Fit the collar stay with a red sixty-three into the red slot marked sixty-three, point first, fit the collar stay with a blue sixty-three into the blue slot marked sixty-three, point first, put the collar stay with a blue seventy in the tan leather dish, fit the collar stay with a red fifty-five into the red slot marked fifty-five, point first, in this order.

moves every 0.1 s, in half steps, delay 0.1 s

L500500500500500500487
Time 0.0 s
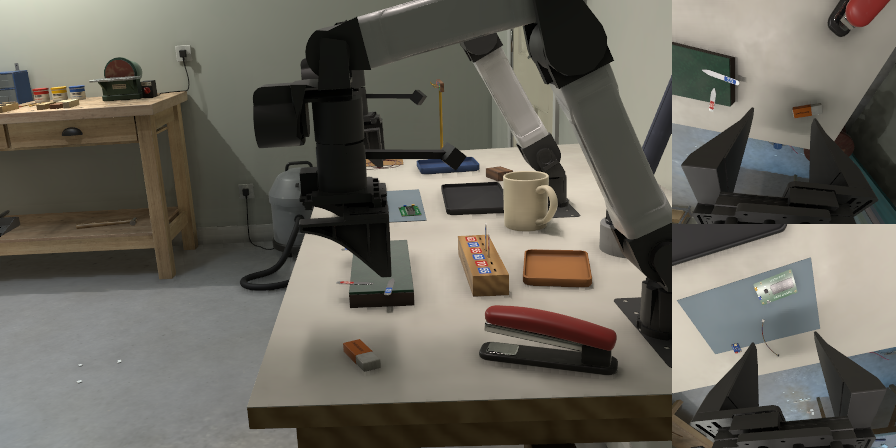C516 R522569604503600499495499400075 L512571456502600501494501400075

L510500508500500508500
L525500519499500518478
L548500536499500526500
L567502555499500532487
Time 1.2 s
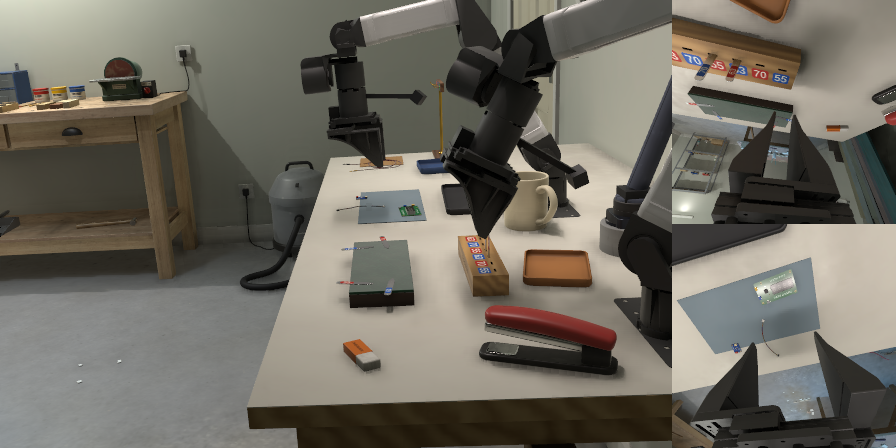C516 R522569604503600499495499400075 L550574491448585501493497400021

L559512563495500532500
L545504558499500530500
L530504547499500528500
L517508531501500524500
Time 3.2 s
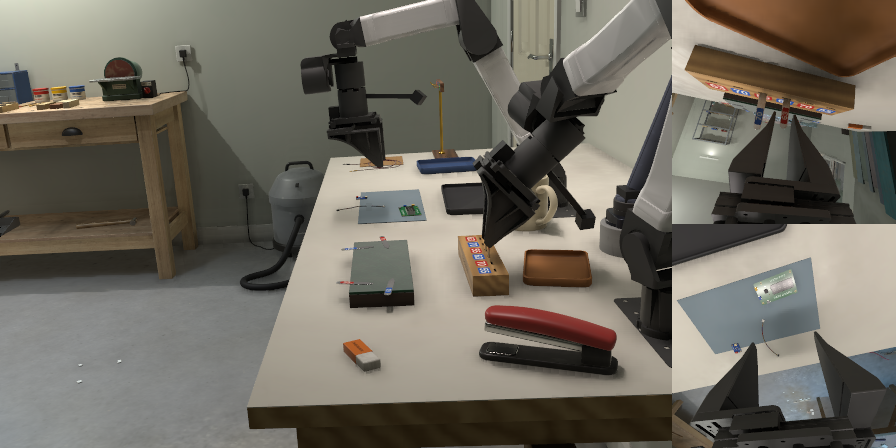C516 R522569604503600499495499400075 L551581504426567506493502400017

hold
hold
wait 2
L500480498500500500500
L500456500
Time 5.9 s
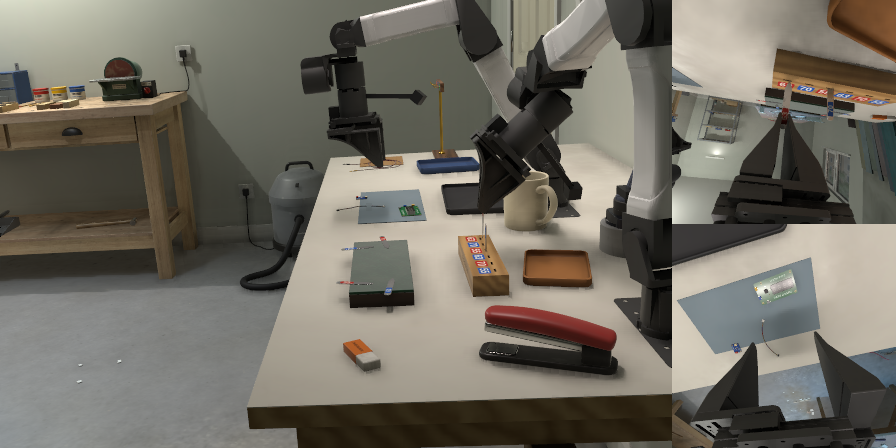C516 R522569604503600499495499400075 L554574527424565504493497400008

L494514498498500498500
L492518498
L494518498
L496512500
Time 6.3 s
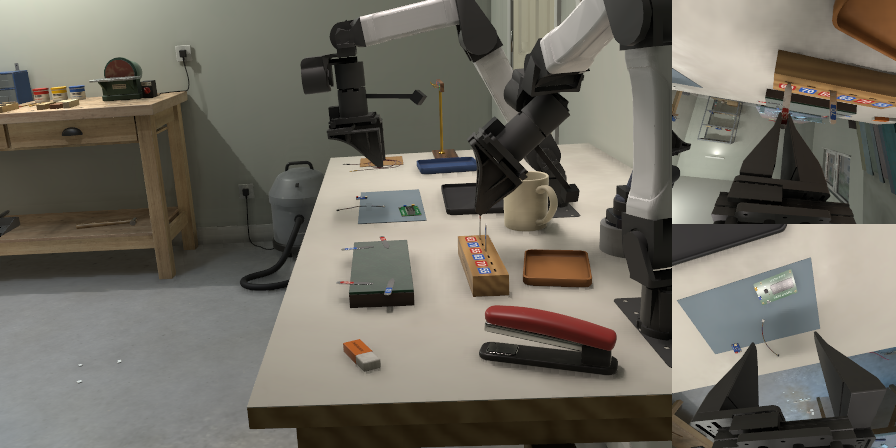C516 R522569604503600499495499400075 L553576527424565504492497400008

hold
hold
L502510502502500502500
L504518502
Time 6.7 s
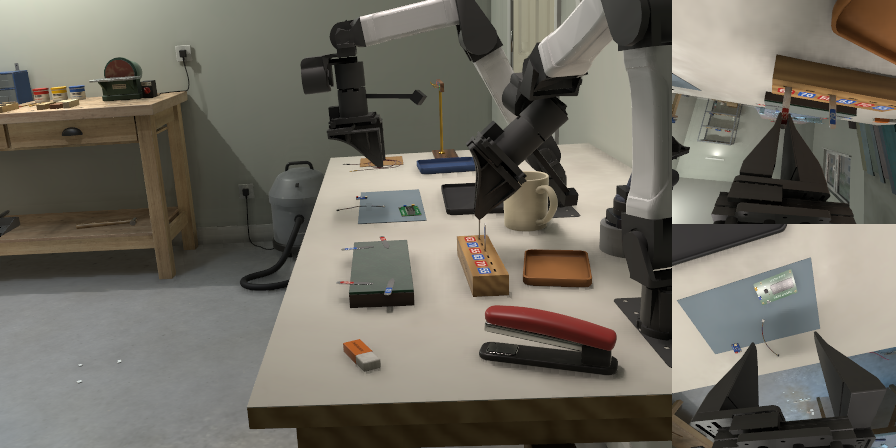C516 R522569604503600499495499400075 L553577527424565504492497400008

L502522500500498502500
L502518500
L500514500
L500510500500500500514
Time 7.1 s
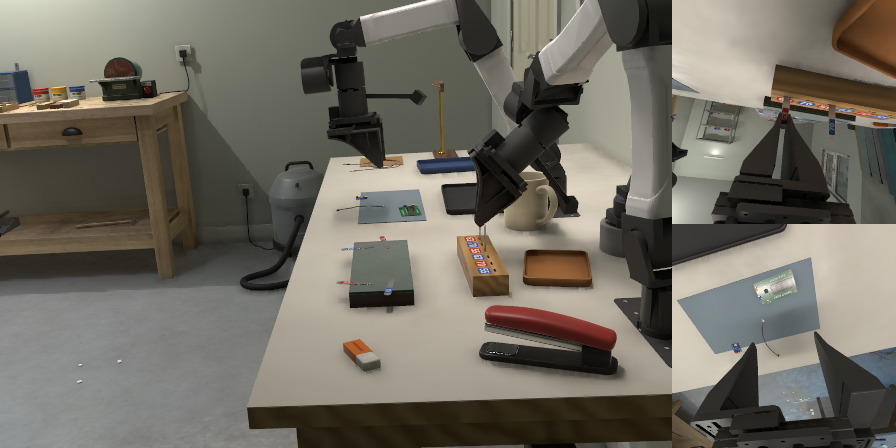C516 R522569604503600499495499400075 L553580527424565504493498400008

hold
hold
hold
hold
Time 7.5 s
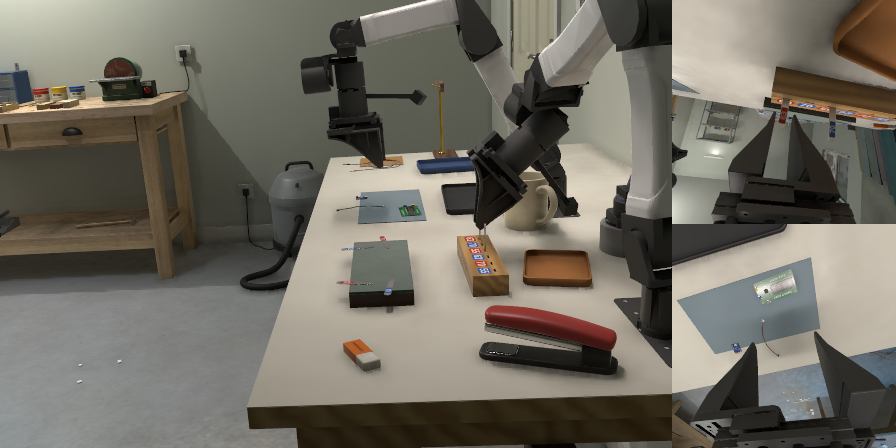C516 R522569604503600499495499400075 L553581527424565504493498400022

hold
L518490497504496496500
L534476492512492489500
L527460475523478475500
L506452456532464461500
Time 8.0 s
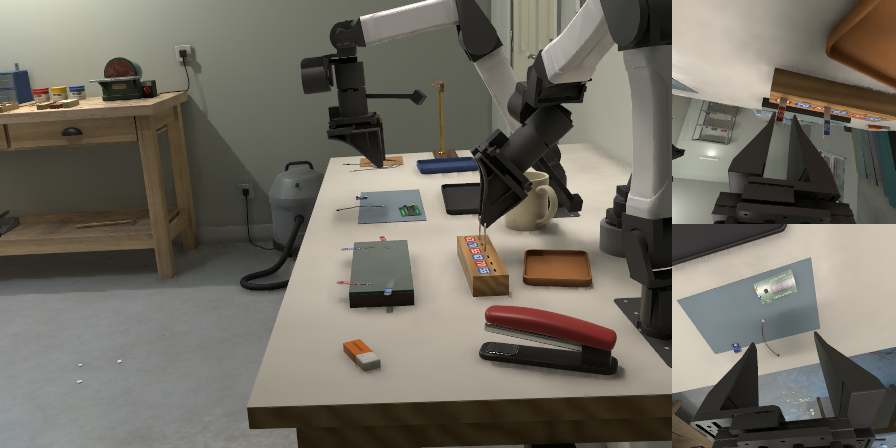C516 R522569604503600499495499400075 L557579526427568504497502400022

L493450440538458452500
L487456429538458450500
L477462423536458448500
L466472421534460448500
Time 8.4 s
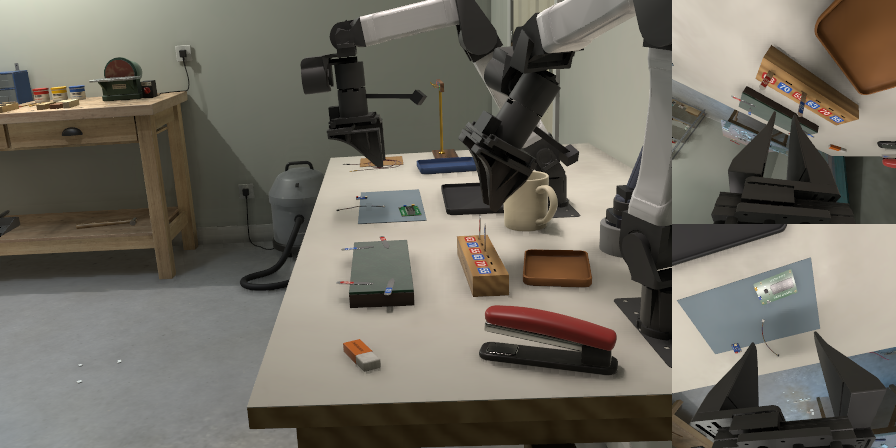C516 R522569604503600499495499400075 L555569513451587506530523407022

L451486424534460448500
L439496431536460450500
L431506433536462454500
L427516435534462456500
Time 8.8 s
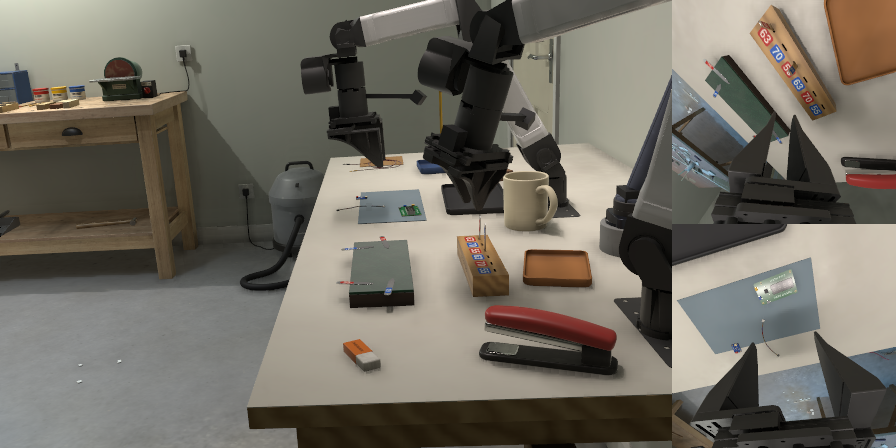C516 R522569604503600499495499400075 L544568499481597518563526427022

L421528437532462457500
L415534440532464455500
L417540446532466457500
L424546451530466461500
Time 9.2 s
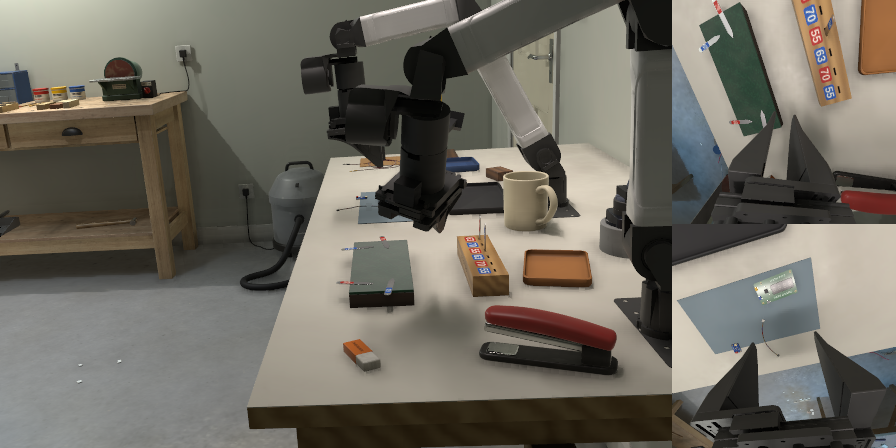C516 R522569604503600499495499400075 L527573487503593537586517451022

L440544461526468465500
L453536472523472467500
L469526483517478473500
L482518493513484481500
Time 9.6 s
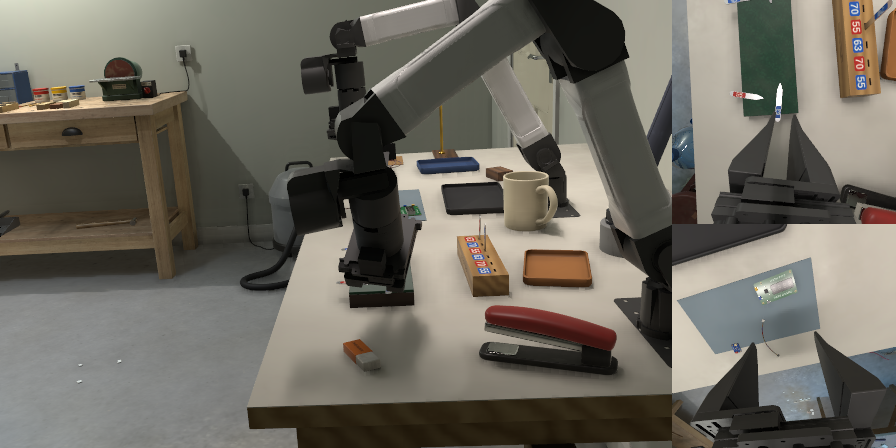C516 R522569604503600499495499400075 L515582480515582555596501474022

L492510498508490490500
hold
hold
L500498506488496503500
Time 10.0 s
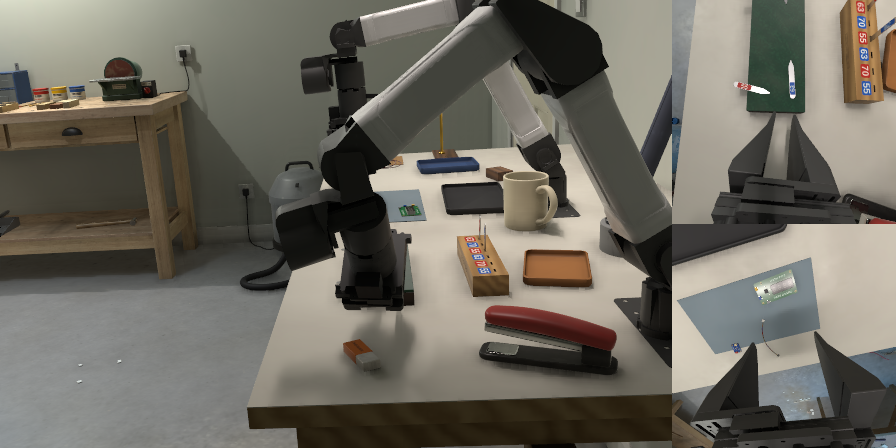C516 R522569604503600499495499400075 L515583480516580558597497477022

L505496512472494507500
L509488520458488510500
L511482528450484510500
L513480531446482510500
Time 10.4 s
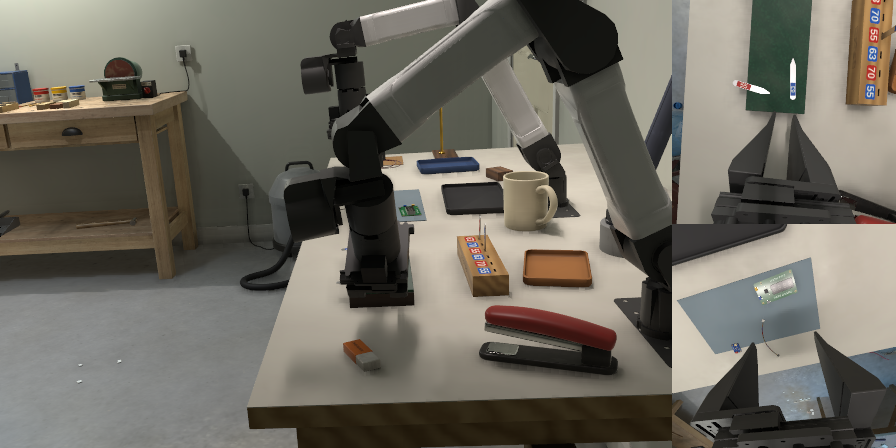C516 R522569604503600499495499400075 L516581484508592537599498485022

L515480529448484508500
L513488521454486506500
L509498516460488506500
L507508512470490505500
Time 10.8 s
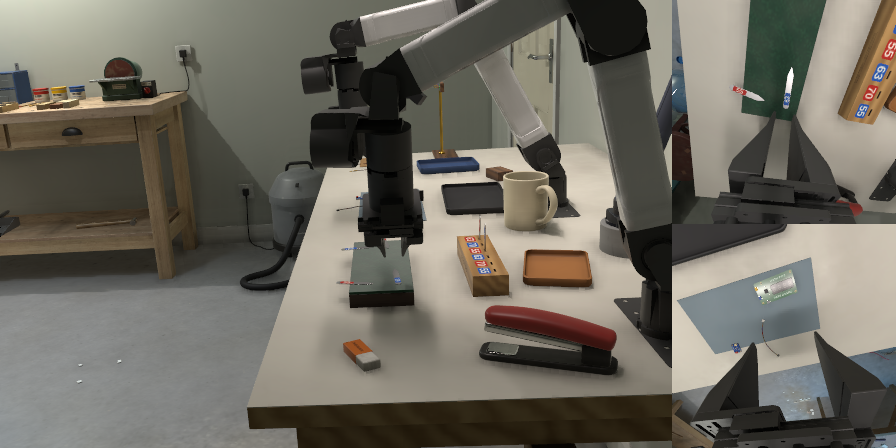C516 R522569604503600499495499400075 L518580488502600509600498494022

L502512506480494503500
L502510502488498501500
hold
hold
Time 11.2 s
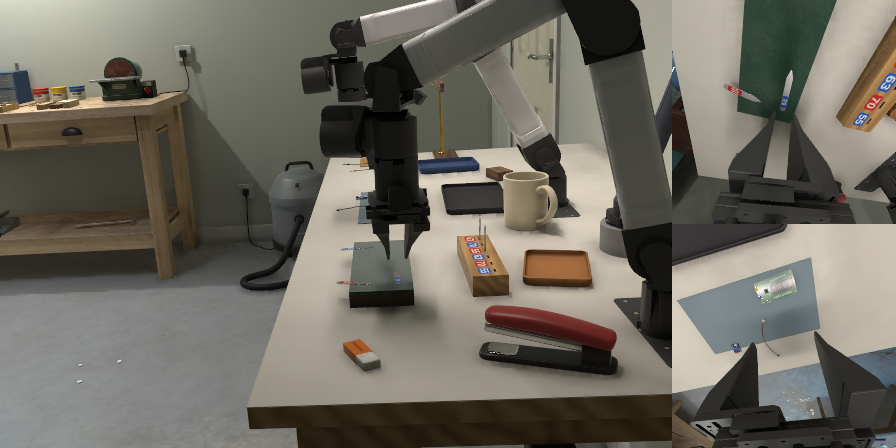C516 R522569604503600499495499400075 L519581489500600497600500498022

hold
L500526496500500498500
L502548492500500498497
L504554494
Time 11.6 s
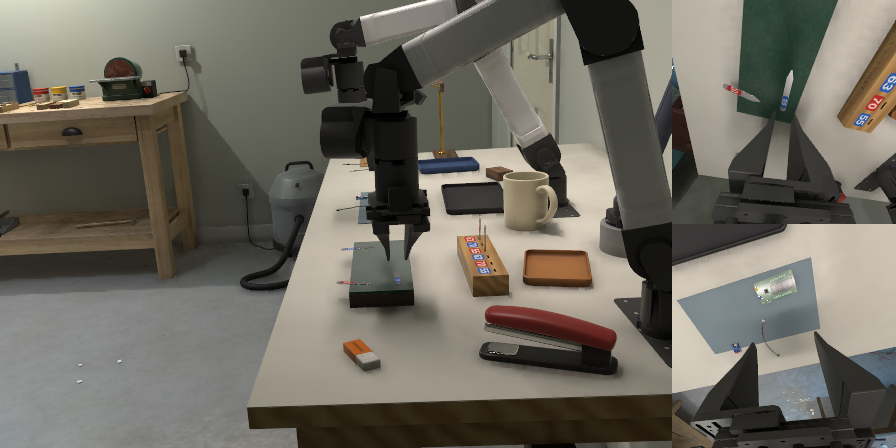C516 R522569604503600499495499400075 L518584489500600497600500498022

L504542496
L500524498
L502512498
hold
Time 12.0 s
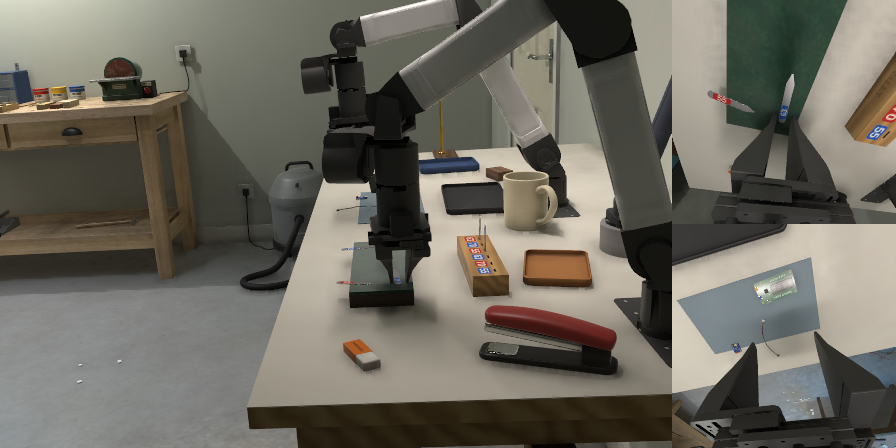C516 R522569604503600499495499400075 L519590489500600497600500498019

hold
L500512496500500498500
L500512498500500498481
hold
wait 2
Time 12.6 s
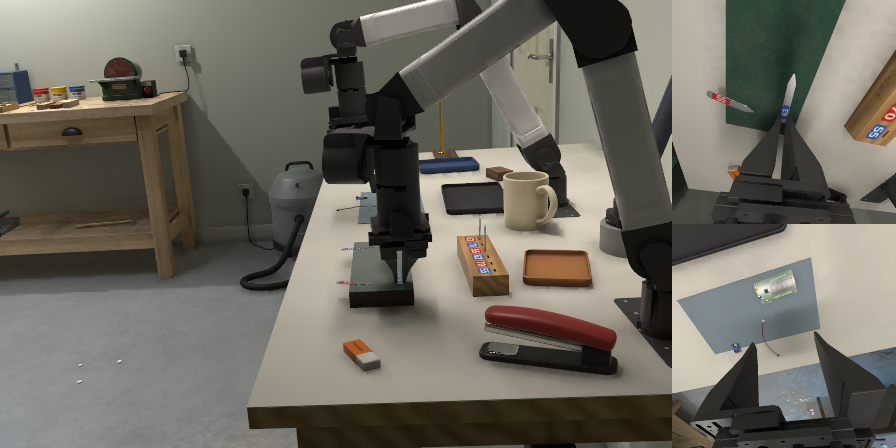C516 R522569604503600499495499400075 L519590489501600498600499498008

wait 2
L498486490500502500500
L497464478502504500500
L496470462502506498500
L494490450500508498500
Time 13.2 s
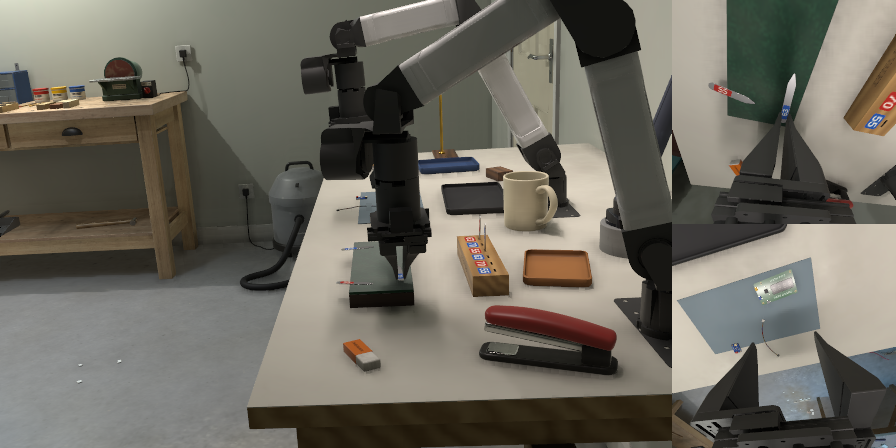C516 R522569604503600499495499400075 L519586484503600498600497495008

L490506456500508498500
L489512470502506500500
L493512484
hold
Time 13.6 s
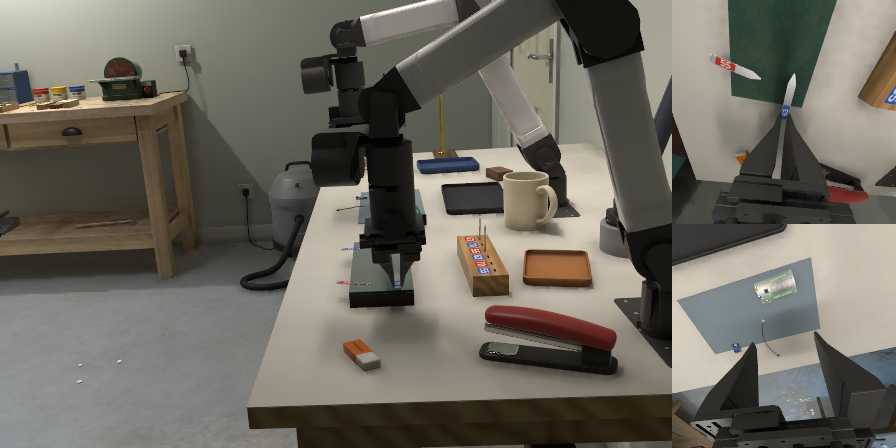C516 R522569604503600499495499400075 L517588478503600498600497491008

hold
hold
L502516502498500500500
L502526502496500500500
L500522500
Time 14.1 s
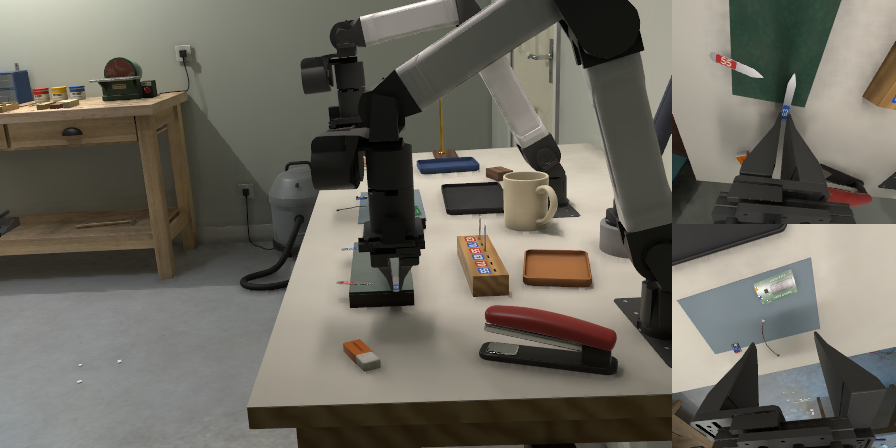C516 R522569604503600499495499400075 L517590478502600497600498492008

L500510500498500500514
hold
hold
L500508500500500498500
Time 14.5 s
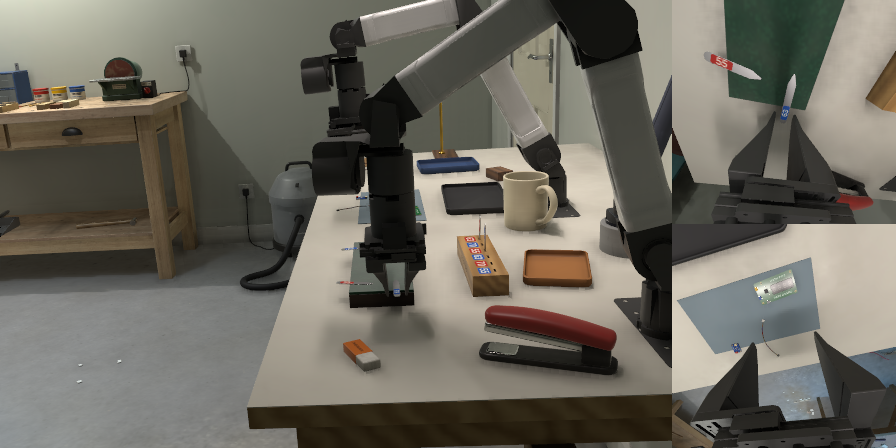C516 R522569604503600499495499400075 L517590478502600497600498491022

hold
hold
L498504502
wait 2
L498494498512500499500
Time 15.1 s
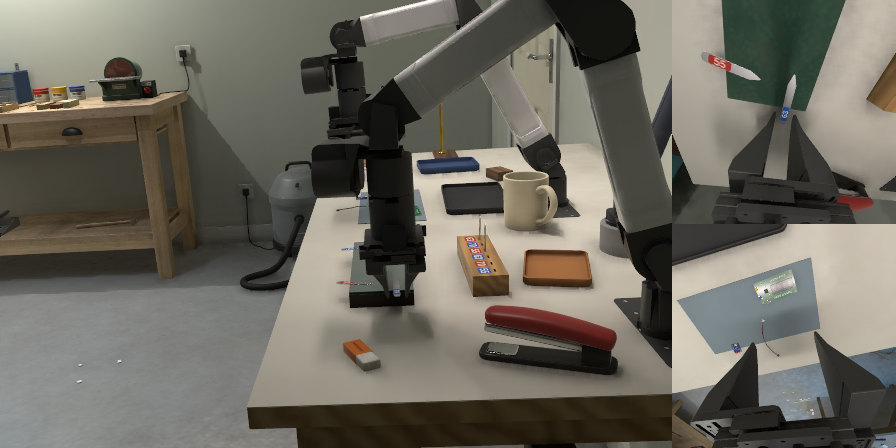C516 R522569604503600499495499400075 L517591478503600497600497491022

L498490498528500501500
L502492500542500498500
L504498500552500496500
L502500500556498496500
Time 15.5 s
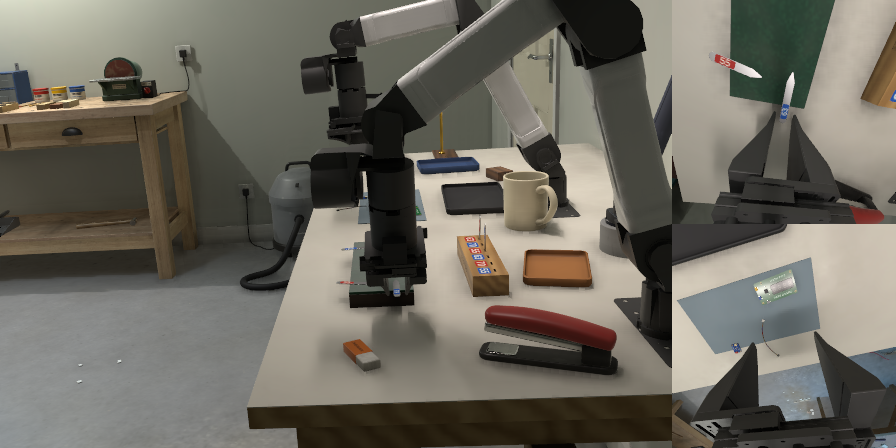C516 R522569604503600499495499400075 L518590478505597522600497491022

L502502500552498496500
L504502502546500496500
L504502502540500498500
L502502502530500499500
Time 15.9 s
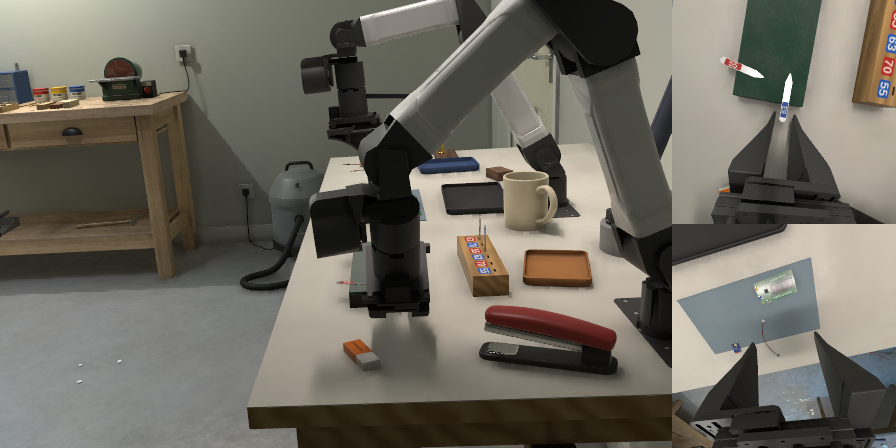C516 R522569604503600499495499400075 L518589478506585552600499491022

L502502500520500499500
L502502500512500499500
hold
hold
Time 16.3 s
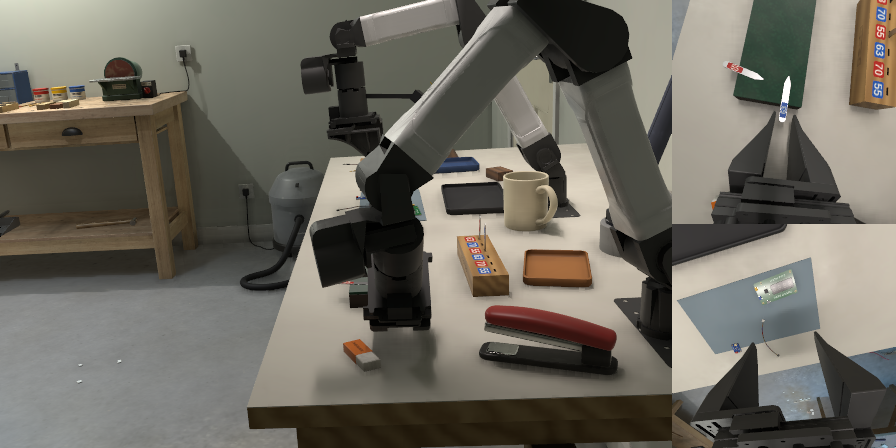C516 R522569604503600499495499400075 L518589478506580560600499491022

L500514510500500498497
L501524518500498496496
L503520514
L502510508
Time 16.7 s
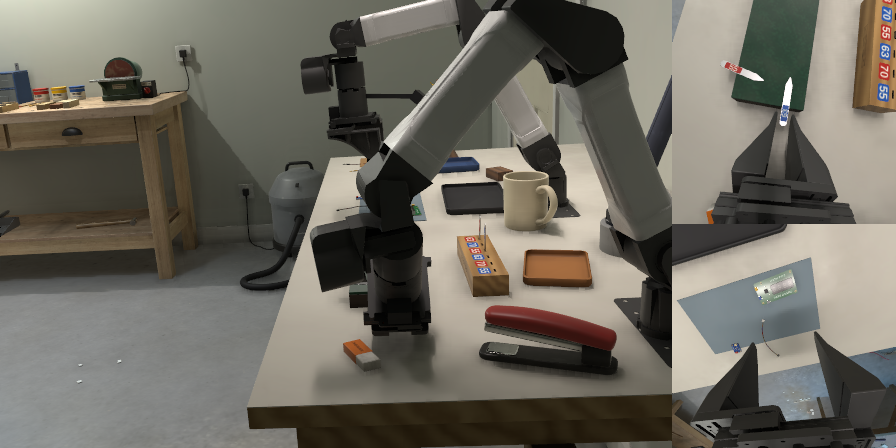C516 R522569604503600499495499400075 L518592480507580560600497492018

hold
hold
L502502502502500500482
hold
hold
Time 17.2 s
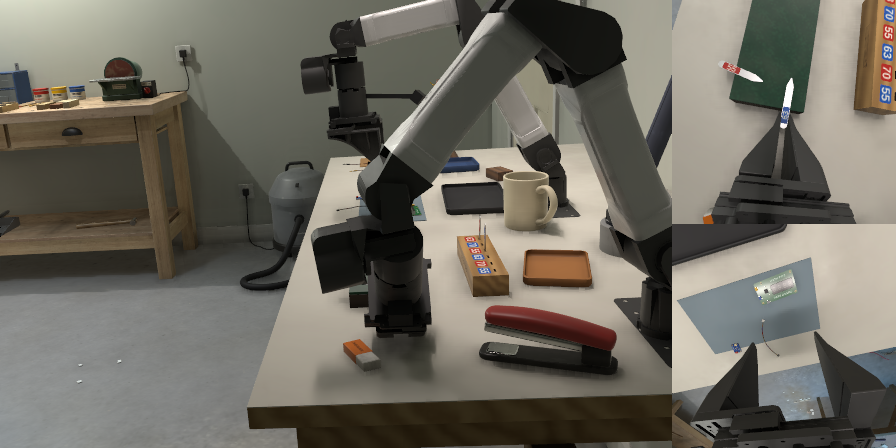C516 R522569604503600499495499400075 L518592480506580560600498492008

hold
hold
L500502502
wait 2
L500484502494506506500
L504466504489514515500
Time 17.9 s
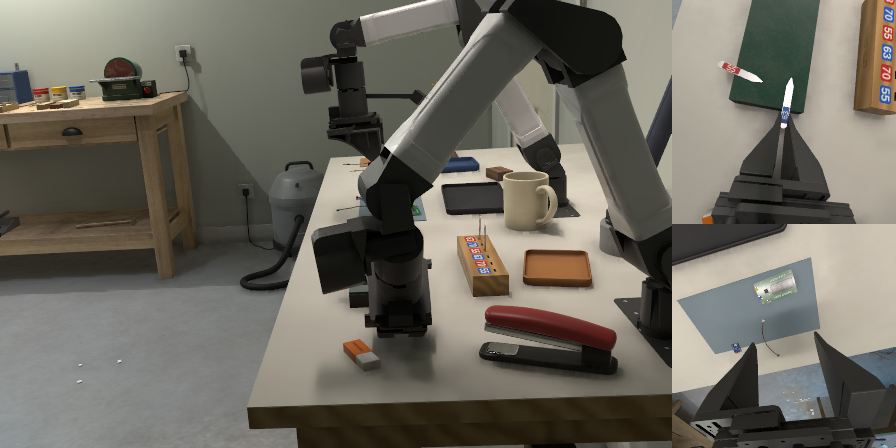C516 R522569604503600499495499400075 L518592480507580559600498491008

L514458507477526529500
L529462513468536539500
L545464522462540546500
L553468526462542546500
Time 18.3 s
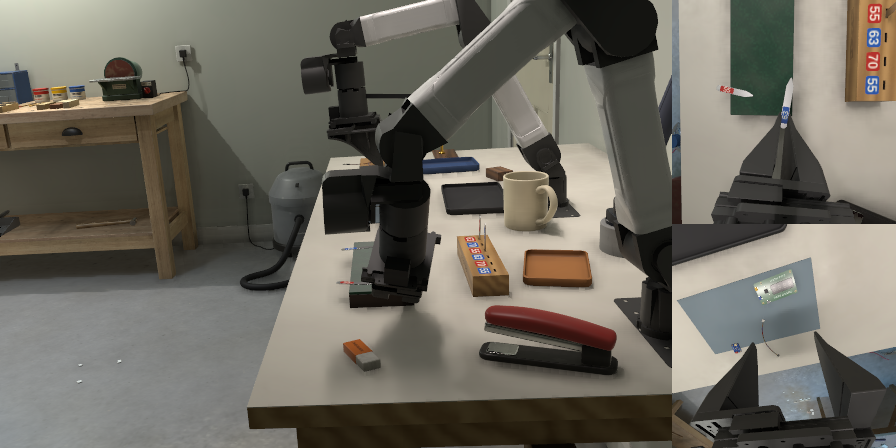C516 R522569604503600499495499400075 L523584483497591542593518468008

L557470527460542546500
L555472530460542546500
L557472529460542546500
L557474529458542548500
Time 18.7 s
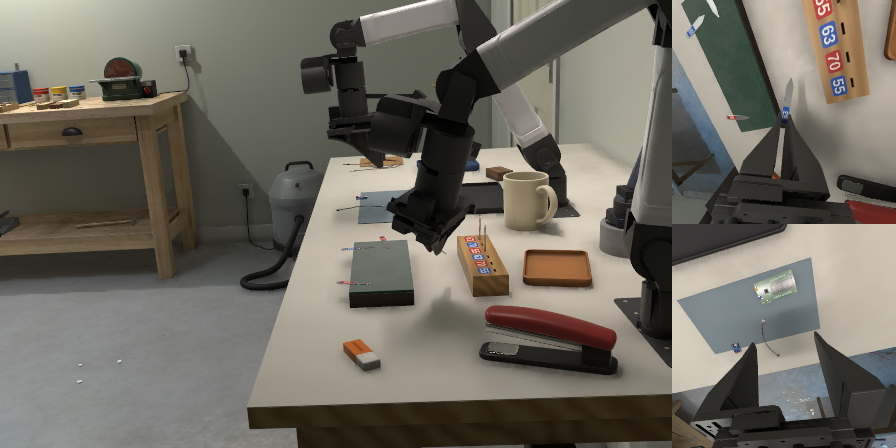C516 R522569604503600499495499400075 L534578490476595520570532436008

L555476530458540546500
L555476532460540546500
L555476532460540546500
L553478530458540546500
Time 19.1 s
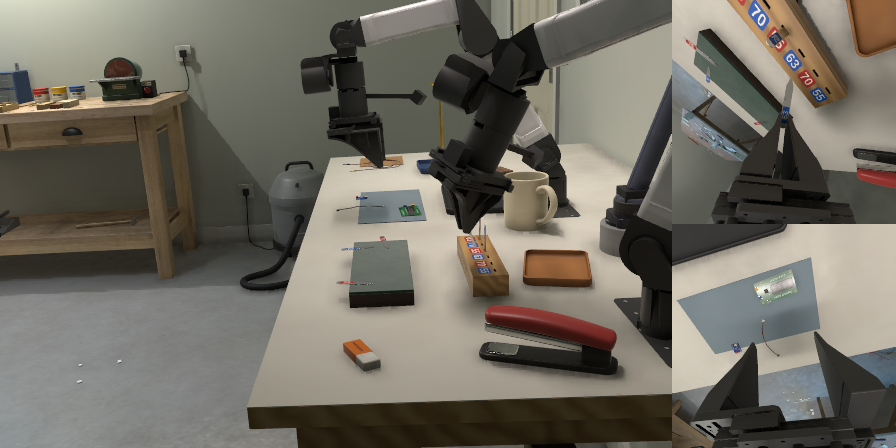C516 R522569604503600499495499400075 L545573497449586506538528412008

L545486530456540544500
L537492526458540542500
L525496525466534538500
L513498519473528531500
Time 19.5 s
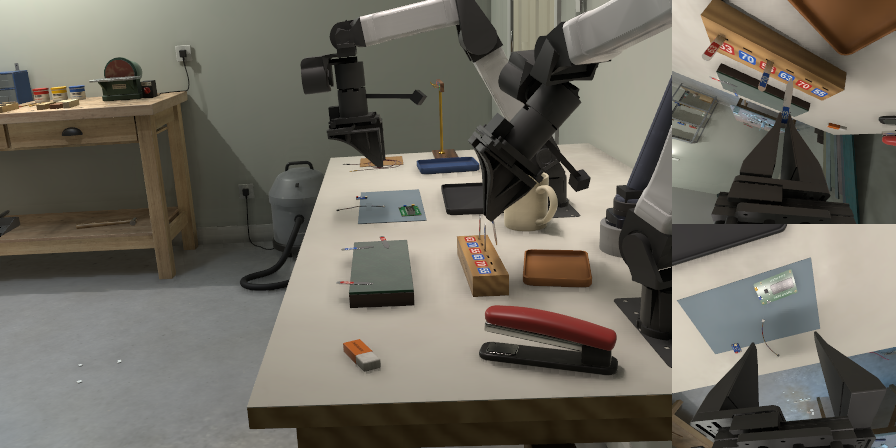C516 R522569604503600499495499400075 L553571503427569502506509401008

L505504512479520523500
L500508504485514517500
L498506500
hold
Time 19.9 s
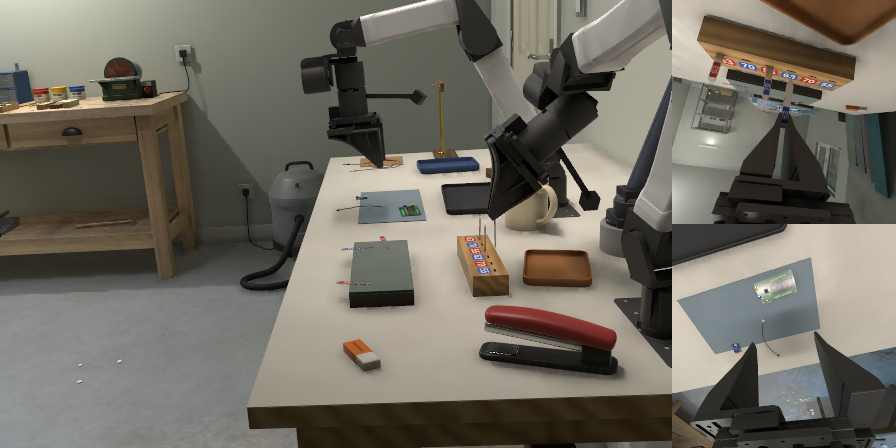C516 R522569604503600499495499400075 L553571504420560503495499400008

hold
L496506500
L490512498498500500500
L492516498
L494516498
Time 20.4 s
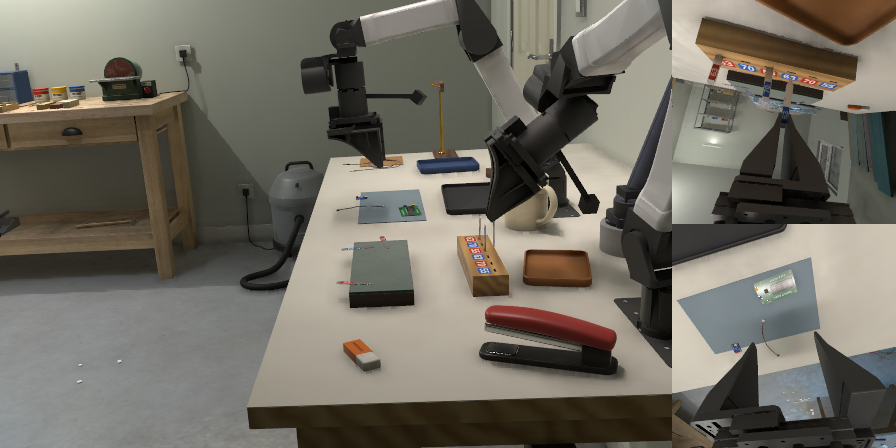C516 R522569604503600499495499400075 L552573504420560503495498400008

L496514500
L496514500500500498500
L498514500
L496512500
